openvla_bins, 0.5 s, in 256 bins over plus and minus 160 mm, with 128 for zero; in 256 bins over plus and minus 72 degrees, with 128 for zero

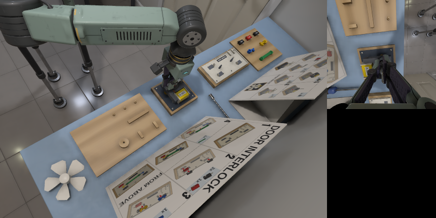R 21 -87 664, -16 41 90, -50 -82 28, 6. Camera 642, 16 -41 -90

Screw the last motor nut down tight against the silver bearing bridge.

128 128 128 127 130 134 1
